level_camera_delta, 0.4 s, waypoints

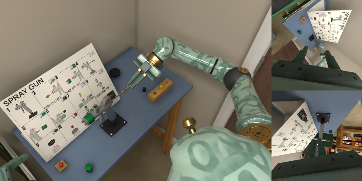R -21 733 623, -69 57 -45, 69 33 -64, 10. L -274 579 210, 17 64 75, -18 -73 66, 60. Base. Camera 905, 0 78 63, 100 0 0

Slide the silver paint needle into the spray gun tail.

R484500481500500500490 L500500500 B500500500
